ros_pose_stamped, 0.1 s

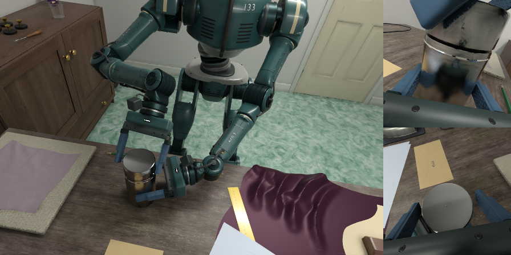R 615 -171 151, 72 -9 -69, -12 -99 0, 95. L 614 -176 62, 37 -92 -10, -93 -37 0, 79. Camera 977 -31 613, -75 -4 -66, -13 99 9
right_pose: {position: {x: 0.6150, y: -0.1709, z: 0.1506}, orientation: {x: 0.918, y: -0.057, z: 0.392, w: 0.026}}
right_gripper: {position: 0.0954}
left_pose: {position: {x: 0.6138, y: -0.1757, z: 0.0618}, orientation: {x: 0.616, y: -0.415, z: 0.554, w: 0.376}}
left_gripper: {position: 0.0788}

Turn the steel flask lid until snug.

right_pose: {position: {x: 0.6158, y: -0.1715, z: 0.1507}, orientation: {x: 0.918, y: 0.075, z: 0.388, w: -0.031}}
left_pose: {position: {x: 0.6140, y: -0.1759, z: 0.0618}, orientation: {x: 0.617, y: -0.414, z: 0.554, w: 0.376}}
left_gripper: {position: 0.0689}
